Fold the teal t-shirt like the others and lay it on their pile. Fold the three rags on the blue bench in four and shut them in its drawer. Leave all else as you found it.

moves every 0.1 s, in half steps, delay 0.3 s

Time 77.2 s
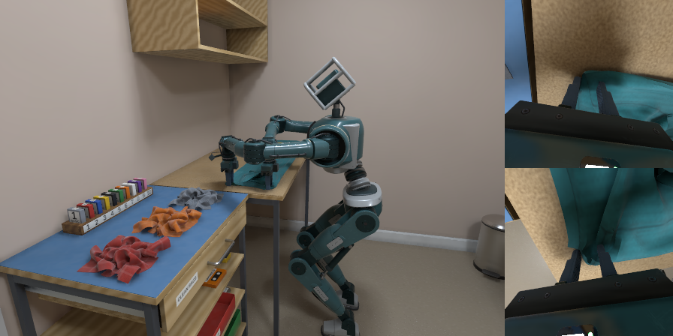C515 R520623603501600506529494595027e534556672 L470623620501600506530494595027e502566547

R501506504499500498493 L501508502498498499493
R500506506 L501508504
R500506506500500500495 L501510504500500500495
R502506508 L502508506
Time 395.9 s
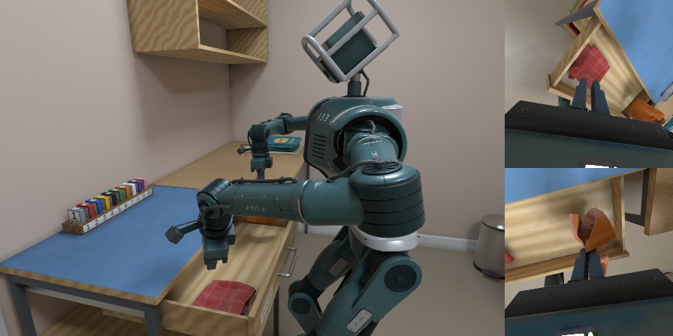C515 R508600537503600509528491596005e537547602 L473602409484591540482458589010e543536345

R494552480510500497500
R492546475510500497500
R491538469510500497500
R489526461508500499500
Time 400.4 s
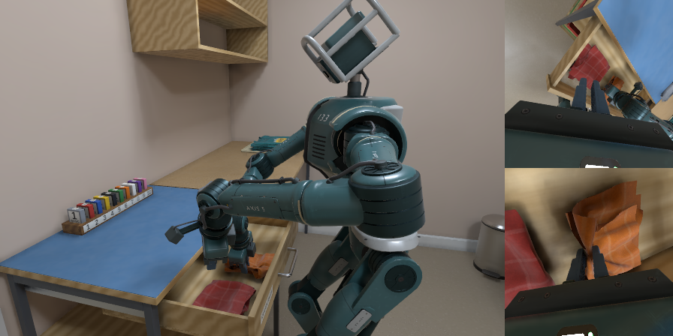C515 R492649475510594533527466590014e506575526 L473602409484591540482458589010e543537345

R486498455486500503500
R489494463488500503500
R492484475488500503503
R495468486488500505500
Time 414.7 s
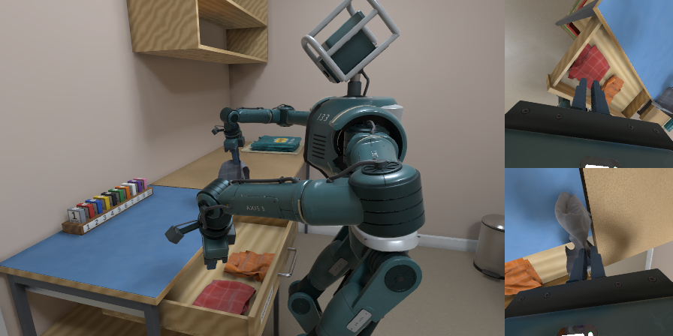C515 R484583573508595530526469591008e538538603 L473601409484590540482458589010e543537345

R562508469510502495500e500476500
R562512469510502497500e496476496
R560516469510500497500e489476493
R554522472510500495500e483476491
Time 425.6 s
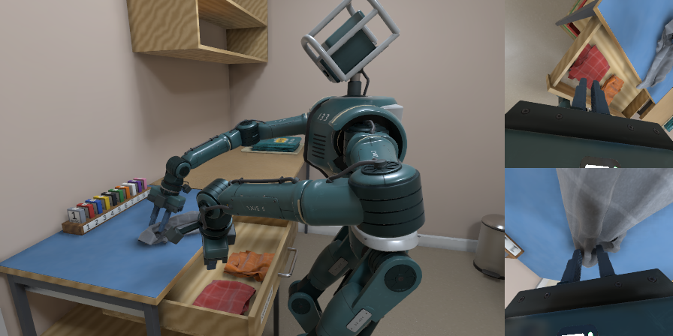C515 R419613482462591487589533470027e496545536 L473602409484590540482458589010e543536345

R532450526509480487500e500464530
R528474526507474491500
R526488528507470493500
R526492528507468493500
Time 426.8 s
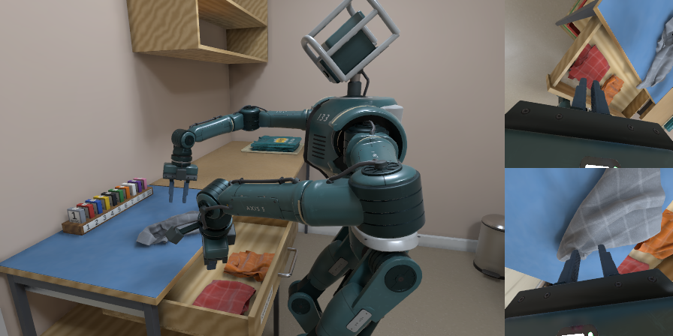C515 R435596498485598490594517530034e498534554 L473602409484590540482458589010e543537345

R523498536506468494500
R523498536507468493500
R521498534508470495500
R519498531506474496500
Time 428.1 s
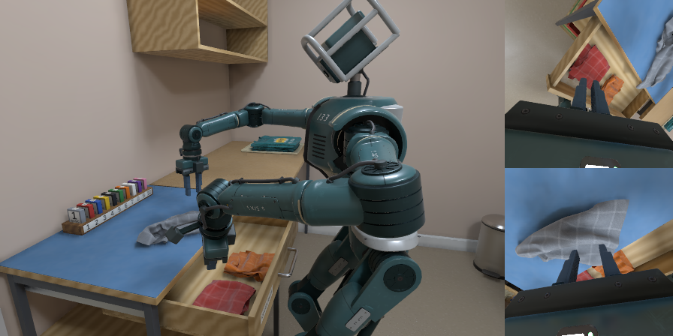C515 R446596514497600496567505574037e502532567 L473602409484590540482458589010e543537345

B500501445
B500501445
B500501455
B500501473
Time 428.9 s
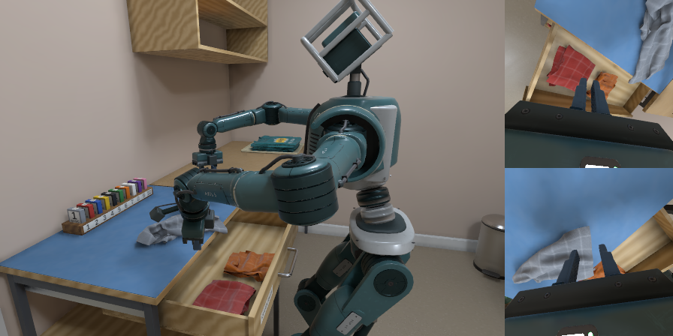C515 R456596540496600497581505558037e522532580 L461602431493591542501458591010e517537354

hold
R497508497500502500500
R494518495
R492532494500504500500
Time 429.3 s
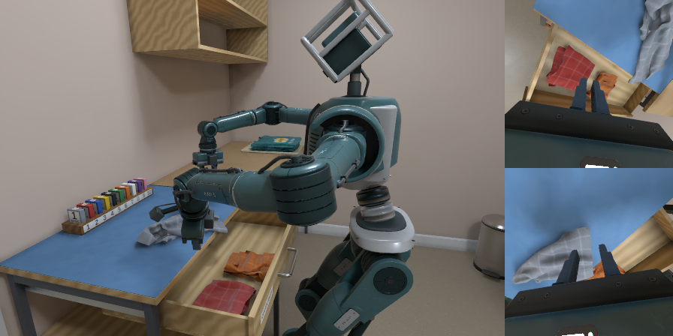C515 R456596540497600497581505559037e522532580 L461602431493591542500458591010e517537354

R491540492502506499500
R491548490502508499500
R491552490502508499500
R492556494502506499500
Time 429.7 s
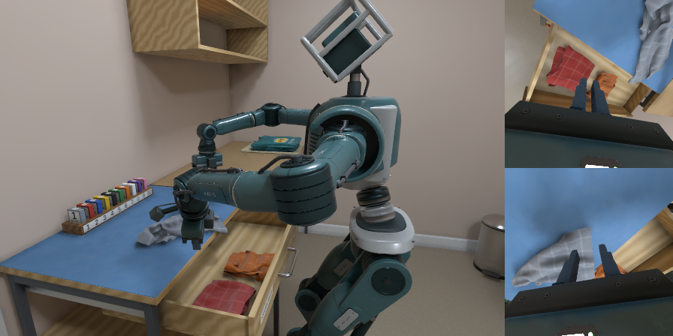C515 R455599539496600497582505557037e521534579 L461602431493590542500458591010e517537354

R495556497500504500500
R498552499500502500500
R499546498e497518490
R499536498e498512492
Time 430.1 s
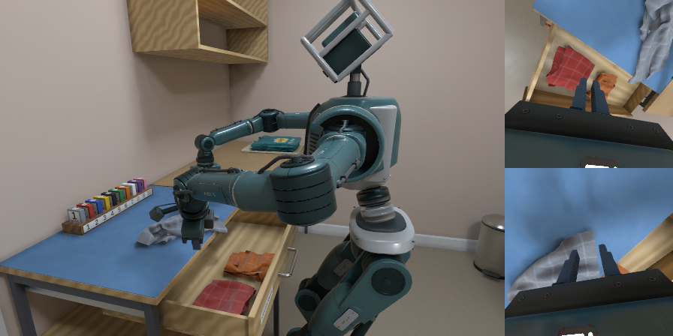C515 R453608537497600498585503553037e518540575 L461602431493591542500458591010e517537354

R500524500e496510493
R500512500
hold
hold
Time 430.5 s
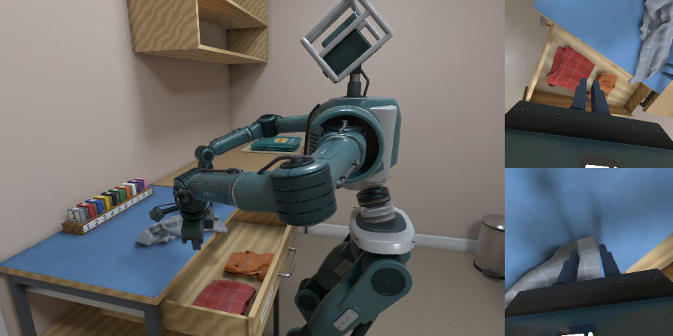C515 R453620537497600498585503552037e518544572 L461602431493591542500458591010e517537354

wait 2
R500504500
R500506500
R500508500
R500508500
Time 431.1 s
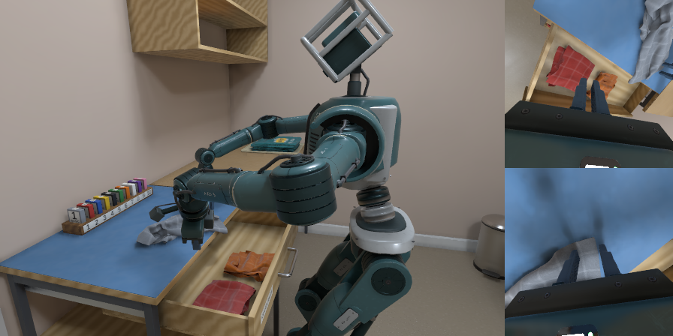C515 R453621537497600498585503552037e517545572 L461602431493591542500458591010e517537354

R500508500
R500508500
R500510500
hold
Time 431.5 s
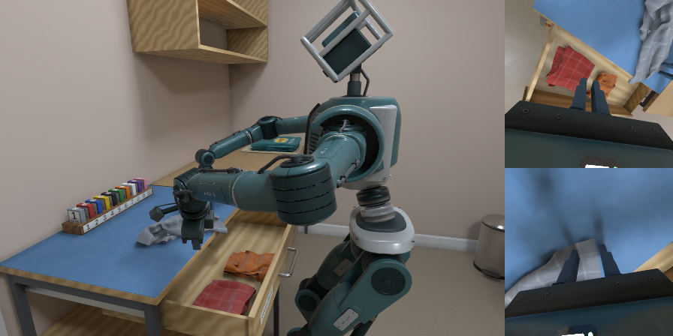C515 R453622537497600498585503552037e517546572 L461602431493591542500458591010e517537354

hold
R500508500
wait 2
R500508500500500500497
R498508499
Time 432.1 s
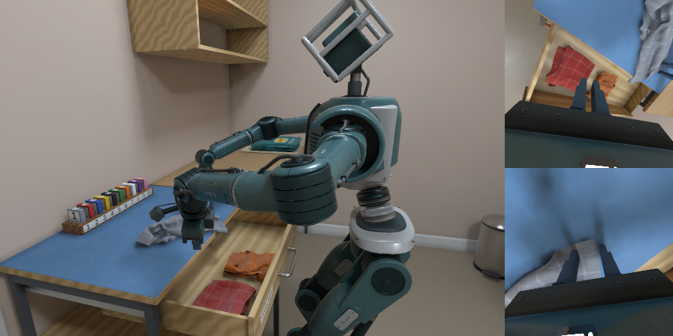C515 R453623537497600498585503552037e517546571 L462602431493590542500458591010e517536354

R495508497500500500492
R495508497498500501500
R498508499498500501495
R498508499
R495510497500500500494
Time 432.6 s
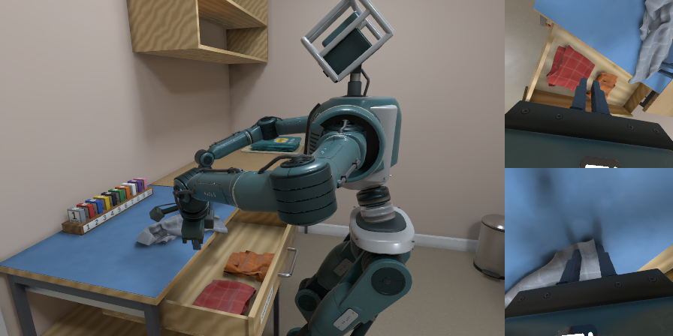C515 R452623536497600498585504552028e517546571 L462602431493590542500458591010e517537354

R495508497499500502500
R498508499499500502495
R498508499
R495508497498500501495
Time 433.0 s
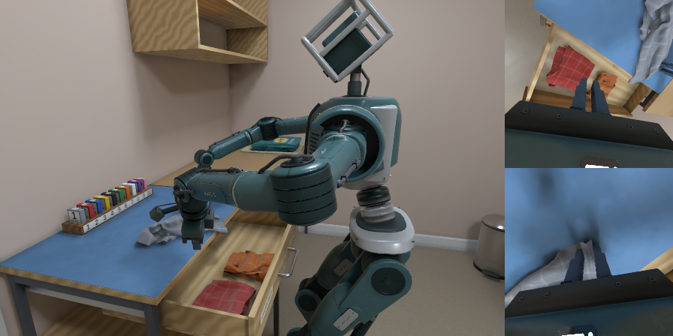C515 R451623536496600498585505552019e517547571 L462601431492590542500458591010e517536354

R494508495
R498508499500500500497
R495508497
R497510497
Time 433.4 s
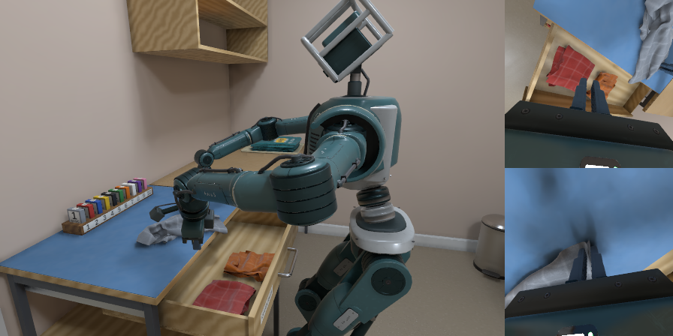C515 R450623536495600496585507552009e517547571 L462601431493590542500458591010e517537354

R497508497
R497508497
hold
hold
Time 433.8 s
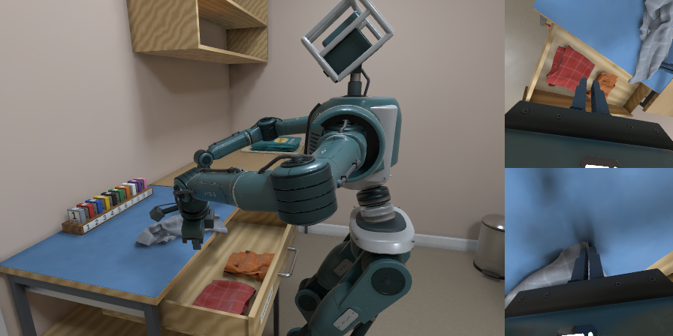C515 R450623535494600497585507552005e517547570 L462601431492590542500458591010e517536354

hold
R498506499
R498504499
R498502499
R499500498
R499498498
R499498498500500500495
hold
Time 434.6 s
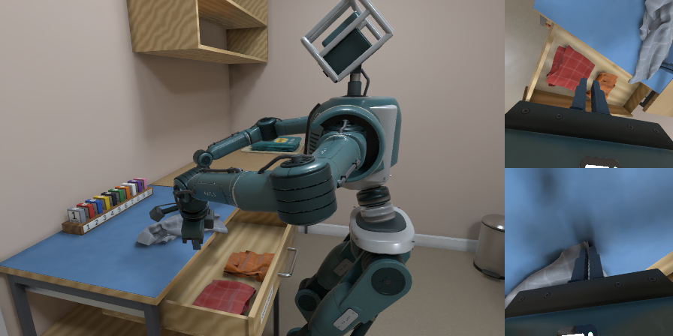C515 R449623535495600497585506552004e516547569 L462601431493590542500458591010e517537354

hold
hold
hold
hold
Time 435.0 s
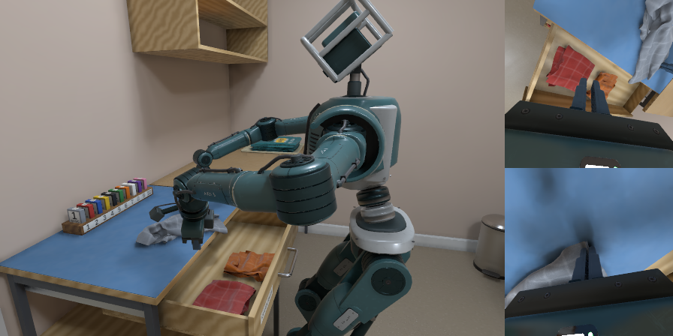C515 R449622535495600497585506552003e516547569 L461601431493590542500458591010e517537354

R499490504500504500500
R498480509501506502500
R496470516501508502500
R498464521499510502500
R495460526499512504500
R495462533501514504500
R495468539502518506500
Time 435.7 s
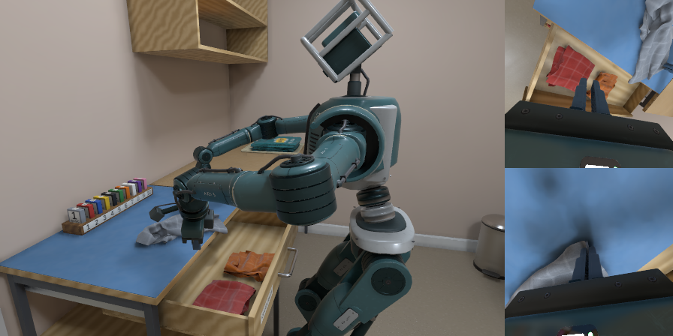C515 R449619537493600497587507549003e517545571 L461601431493590542500458591010e517536354

R494472543500520508500
R493474548500522508500
R492476552500522508500e518482526
R493480554500522508500e517482524
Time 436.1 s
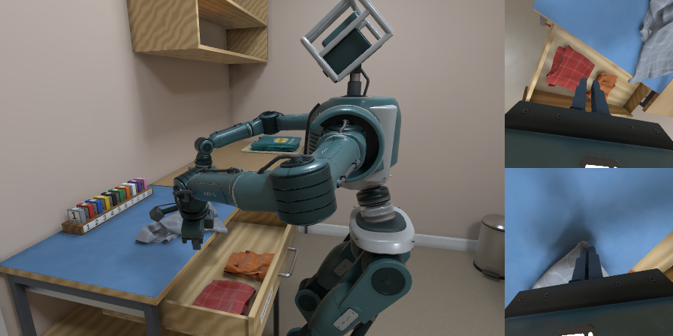C515 R448611543490599498591510540003e520541576 L461602431493590542500458591010e517537354

R493484556500522508500 Le500500500
R491492557500520508500
R491498557500520508500
R491496555500520508500
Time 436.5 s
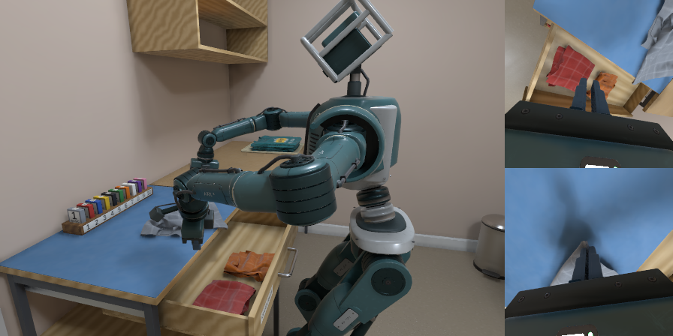C515 R446606554484599500596516525003e524538582 L461601431493590542500458591010e517536354

R493500554500518506500
R493502554502518506500e512496511
R493504554502518506500e507496508
R494502550502516506500
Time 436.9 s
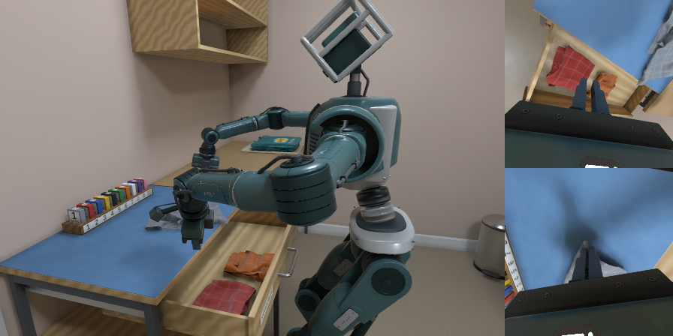C515 R445604566478597503597522510003e527538586 L461601431493590542500458591010e517537354

R494504545499514504500
R494504537499510504500
R497504526501508502500
R498502513
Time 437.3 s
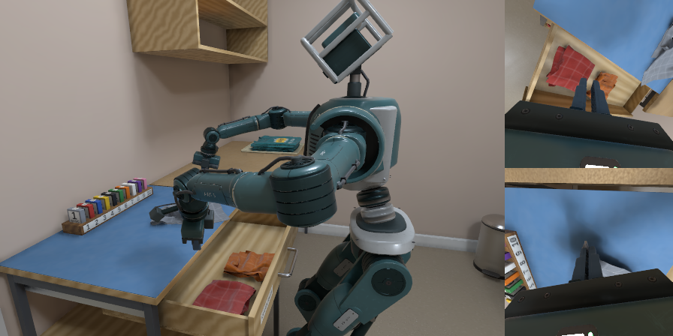C515 R443605577475597507597525498003e529538588 L461602431493591542500458591010e517537354

hold
hold
hold
hold
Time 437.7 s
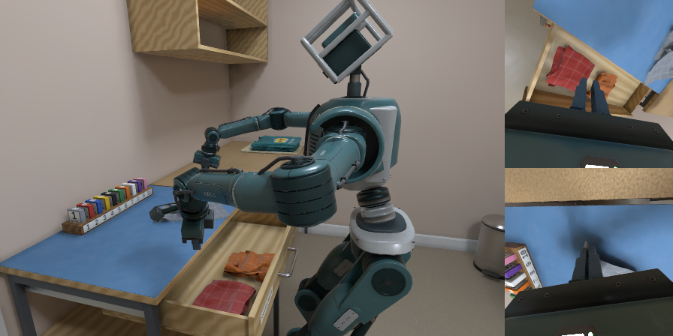C515 R442606583474596508596527493003e530539589 L461601431493590542500458591010e517537354

L500498508499494498500
R498500501501500502500 L499496519499488496503
R497500503 L499494532499482496500
R495500506 L499494540496478495503
R495500504501500502500 L501492548496472493500
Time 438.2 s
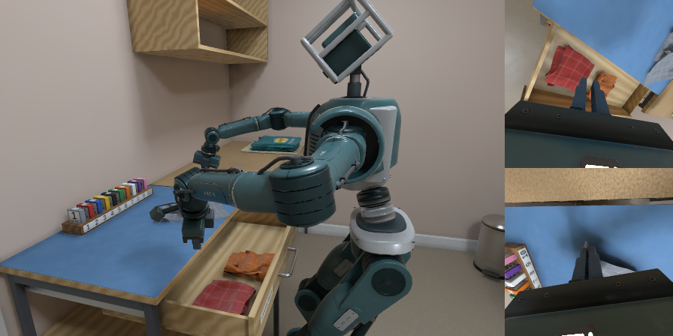C515 R442606582474596508596527493003e530539589 L461601432492591541497458591010e517537354

R494500502 L501492552498468492500
R495500504501500502500 L499494554498468492500
R495500504499500504500 L499494554498468492504e452490535
R495500504 L502494556496466493500
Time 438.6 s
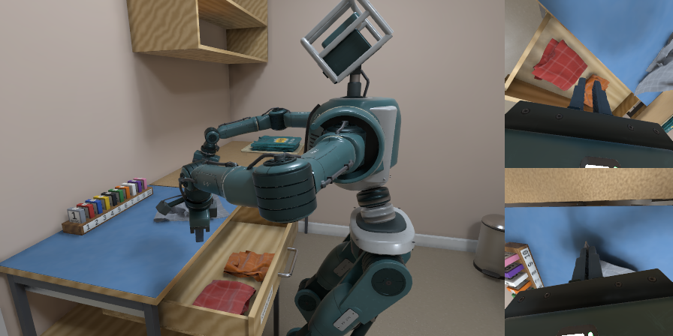C515 R441606583472596508596528493003e529539589 L461600439490592538483460590014e511537358

R493500504501500502500 L502496556496466493500
R493500504501500502500 L502498556497468490500
R495500504 L499498554497468490504
R495500506501500504500 L502498556498468492500
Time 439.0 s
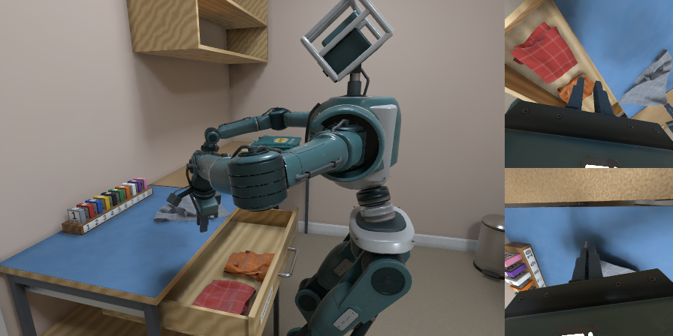C515 R440606584470595508595530493003e530539589 L462599453485593533457464583018e501535365

R495500504 L502498556498466492500
R495500504 L500498556496466493500
R495500504501500502500 L500498556495468491504
R495500504 L500498558498468492500e463494567
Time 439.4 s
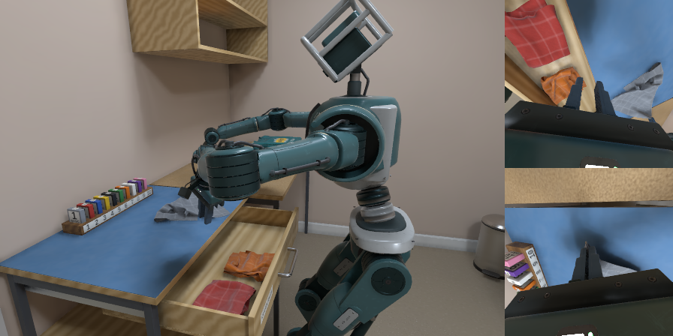C515 R439606585469595509595532493003e529539588 L462598463484595528439468573022e491535375

R495500506501502502500 L502500558498466492500e467494566
R495500504501502502500 L502500558496468493500e470496569
R495502504501500502500 L502502558498468492503e474498570
R495500504501500502500 L503502560498468492500
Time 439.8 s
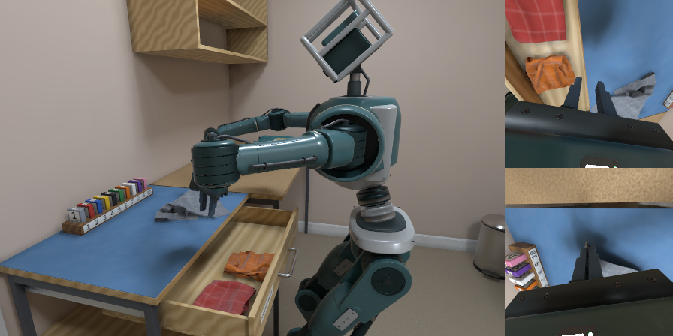C515 R438606585468594509594533494003e529540588 L462598476483596521422474556026e483535389

R495498504501500502500 L503502560498466492500
R495498504501500504500 L503504560496468493500
R495500504 L503506560496468493500
R495502504 L503506560498468492500
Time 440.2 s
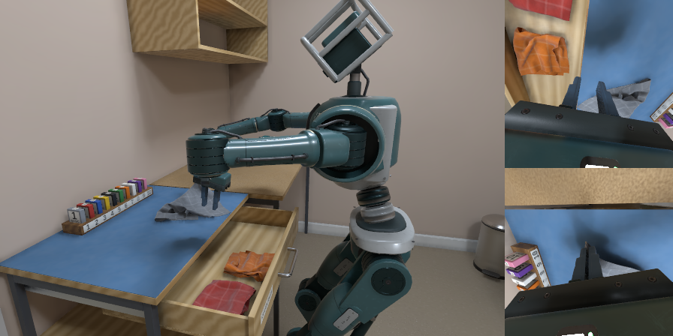C515 R437606586466594510594534493003e529540587 L463598490484598515408480534029e477534404

R494502502501500502500 L503506560498468492504
R495500504 L503508560498468492500
R495500504 L503508562498468492504e504504578
R495500504501500502500 L504510563498468492500
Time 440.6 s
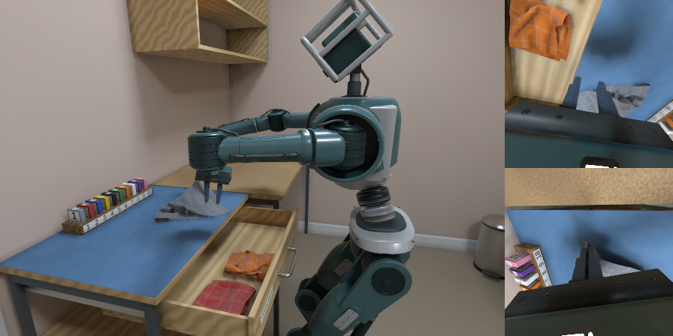C515 R435606587465593510593536493003e528540587 L463599502487599509402486511029e475535420

R494500502 L501510562496468493500
R495498504501500502500 L503510562496468493500
R495500504501500502500 L504510563498468492503
R495500504 L505512559498470494500
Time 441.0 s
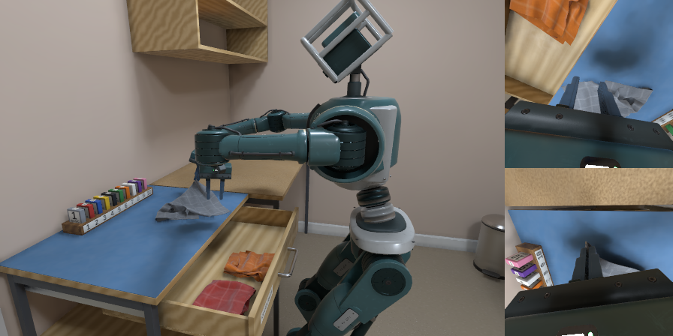C515 R434606588464593510593537494003e528541587 L464601515491600504401492488035e475537436

R497500503501500502500 L502512551498474494500
R496498501 L502508541499480496500
R499500502 L502506529499486498500
L503502516499492498500
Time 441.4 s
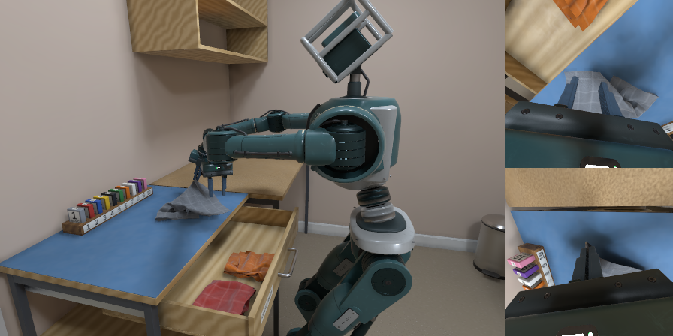C515 R433606588463592511592538494003e527541586 L465603528496600500406496466038e480540452

hold
hold
hold
hold
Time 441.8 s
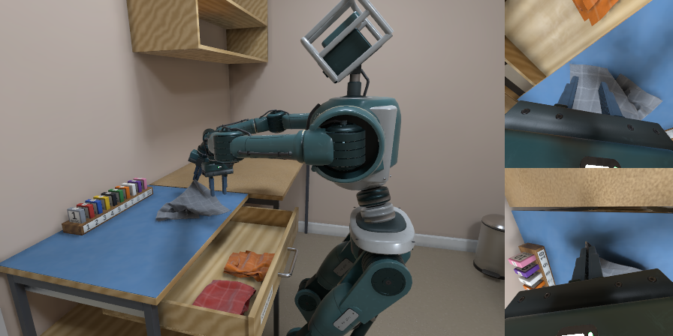C515 R433606589463592511592538494003e527541586 L466604533499600499410498457038e484542460

L504506505501496502500
L510514512501492502500
L516524518500490500500
L519532522500486500500
L516542520500486500500e517514522
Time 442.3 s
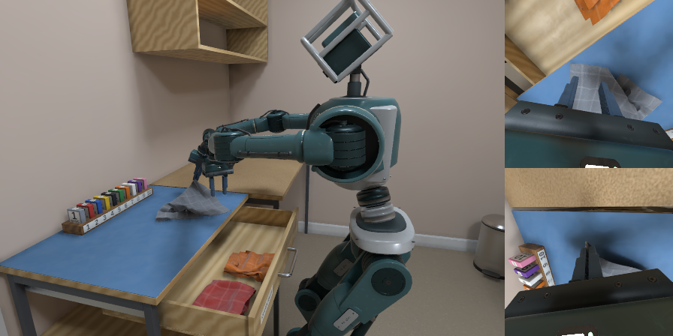C515 R433606589463592511592538494003e527541586 L466605534498600499410498456038e484542460

L513546515500488500500e515518525
L507546510500492500500
L506544507
L503536503
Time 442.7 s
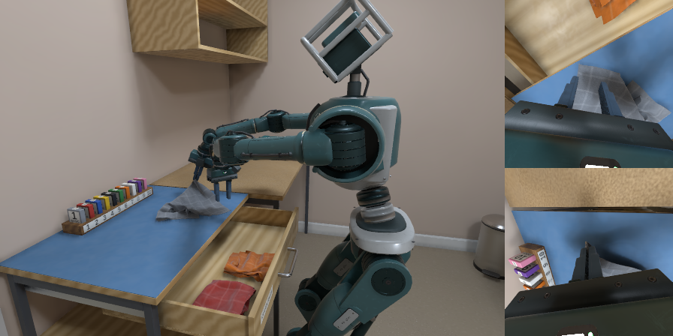C515 R433606589463592511592538494003e527541586 L470611538498600499414498448038e487545465

L502526501
L500514500
hold
hold
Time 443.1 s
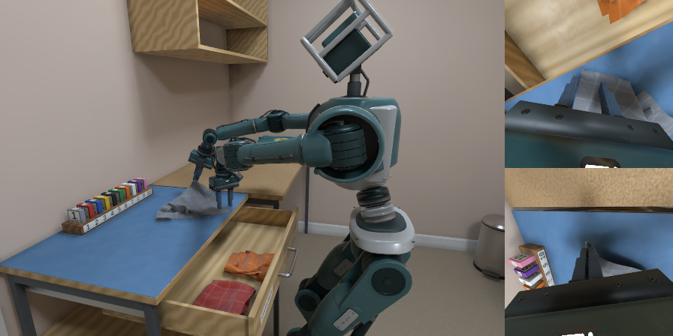C515 R433606589463592511592538494003e527541586 L471620539498600499416498445038e490550467

hold
L500502500
L500506500
L500508500
L500508500
L500508500
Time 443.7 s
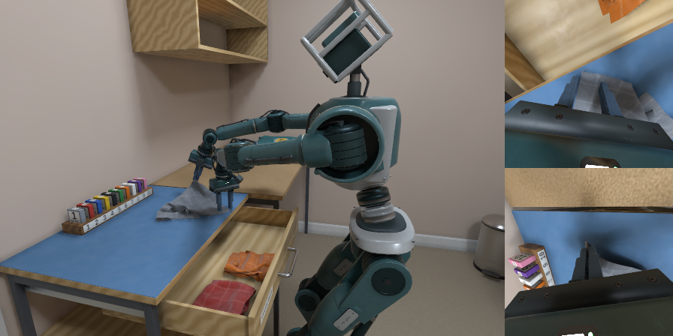C515 R433606589463592511592538494003e527541586 L471622539498600499416498445038e490551468

L500508500
L500510500
hold
L500508500500500500500
